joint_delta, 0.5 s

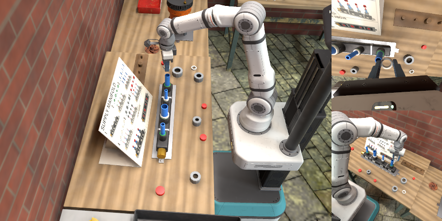R joints 25 15 106 -1 58 -33, 488 -208 192, 0 -2 -100, 15 -99 1, 35. Torso joints 429. Base. Camera 476 941 1276, 1 -63 -78, -100 -2 1

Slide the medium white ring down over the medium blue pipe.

R475486531503489633494 B500500500
